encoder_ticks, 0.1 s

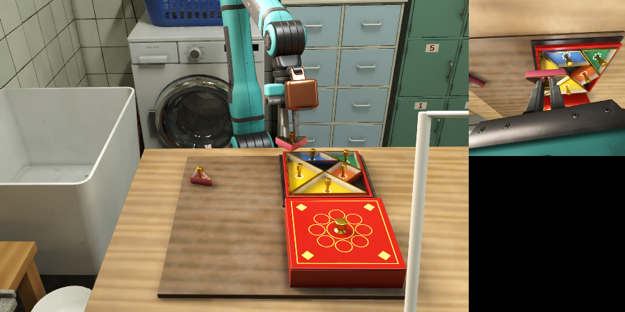R joints -24 -27 126 -2 59 5, 430 159 113, 36 12 -93, -34 94 -1, 12. Camera 1447 227 705, -82 -17 -54, -18 98 -3
1770,1738,3483,2021,2718,2108,12

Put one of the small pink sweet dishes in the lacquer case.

1691,1780,3460,1992,2702,2198,0
